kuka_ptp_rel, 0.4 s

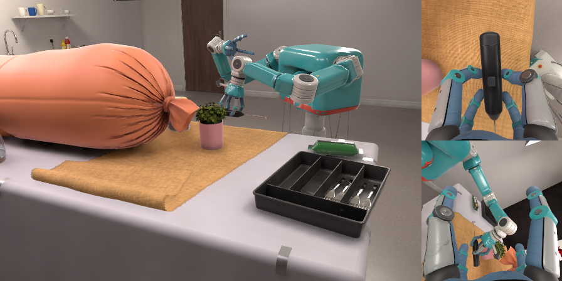R joints 54 32 -6 104 124 -77 42, 390 -85 323, -28 96 -7, 92 29 25, 126, tips 0 -73 123, 72 0 123, 0 72 123, -72 0 123. L joints 75 39 -52 90 -109 96 -34, 547 137 89, 25 -7 -97, -8 -100 5, 37, tips 0 26 123, 27 0 123, 0 -24 122, -31 0 122. Torso joints 427. Camera 1124 1551 516, -30 -89 -34, -94 33 -3

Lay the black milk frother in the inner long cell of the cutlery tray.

L: PTP_REL {A1 -2.83, A2 9.55, A3 2.28, A4 9.77, A5 -1.29, A6 0.64, A7 5.14}
L: GRIP(22.1)
